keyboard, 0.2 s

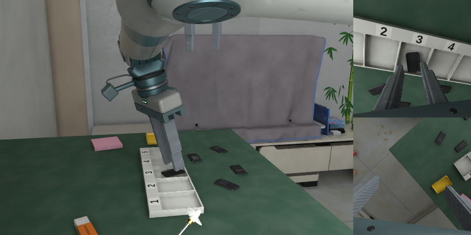R 81 34 966, 0 100 0, -61 0 -79, 128. L -6 269 649, 24 96 14, -52 0 85, 32. Camera 307, 0 25 97, 100 -1 0

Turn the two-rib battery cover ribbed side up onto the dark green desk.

L> a2 i5 e1 l8
